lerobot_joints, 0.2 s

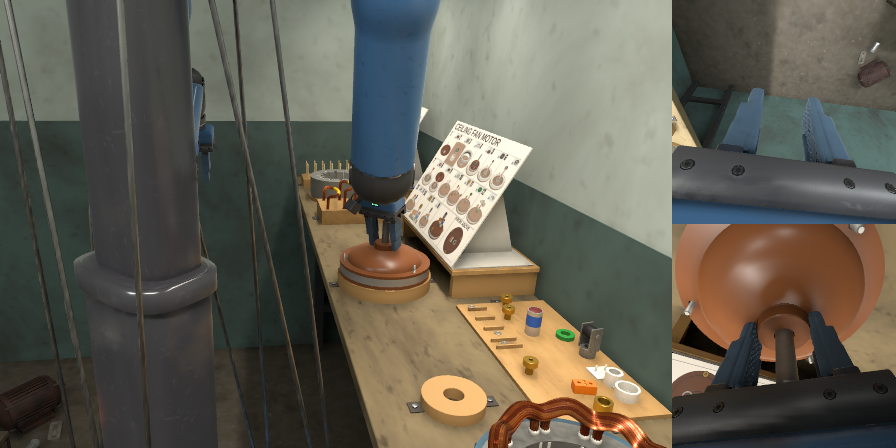R joints -34 16 77 -8 -80 33, 531 36 98, 25 0 -97, -1 100 0, 48. L joints 45 -7 125 1 -103 -2, 347 459 216, 19 18 -97, -67 74 1, 40. Torso joints 845. Base. Camera -447 -541 515, 76 56 -32, 60 -80 2
{"right_j1.pos": -33.6, "right_j2.pos": 15.8, "right_j3.pos": 76.8, "right_j4.pos": -8.4, "right_j5.pos": -79.7, "right_j6.pos": 33.4, "right_grip.pos": 51, "left_j1.pos": 44.7, "left_j2.pos": -6.9, "left_j3.pos": 125.3, "left_j4.pos": 0.9, "left_j5.pos": -102.9, "left_j6.pos": -1.9, "left_grip.pos": 42, "t1.pos": 845.1, "forward.pos": 0.0, "left.pos": 0.0, "turn_left.pos": 0.0}

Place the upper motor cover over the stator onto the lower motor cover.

{"right_j1.pos": -33.5, "right_j2.pos": 15.7, "right_j3.pos": 76.7, "right_j4.pos": -8.3, "right_j5.pos": -79.5, "right_j6.pos": 33.1, "right_grip.pos": 41, "left_j1.pos": 44.7, "left_j2.pos": -6.9, "left_j3.pos": 125.3, "left_j4.pos": 0.9, "left_j5.pos": -102.9, "left_j6.pos": -1.9, "left_grip.pos": 42, "t1.pos": 845.0, "forward.pos": 0.1, "left.pos": 0.0, "turn_left.pos": 0.0}
